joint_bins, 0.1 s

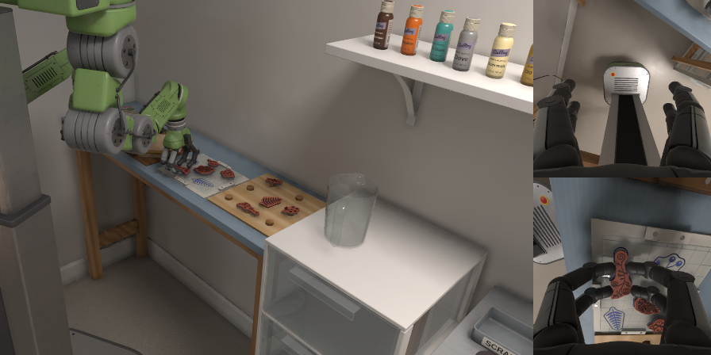R joints -8 -21 74 43 34 -115 62, 491 -158 15, 5 -7 -100, 96 -28 7, 11, tips 19 -15 130, 18 12 131, -18 19 131, -18 -21 131. L joints -33 -57 94 80 110 159 -127, 315 46 149, 0 0 -100, 0 -100 0, 126, tips 18 74 147, 18 -74 147, -18 -74 147, -18 74 147. Torso joints 714. Base. Camera -806 -842 784, 84 26 -47, 33 -94 7

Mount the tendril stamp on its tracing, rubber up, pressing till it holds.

130 129 130 125 133 125 128 32 128 127 128 128 130 128 128 129 128 128 126 128 128 128 128 128 128 128 128 255 128 128 128 128 128 128 128 128 128 128 128 128 128 128 128 128
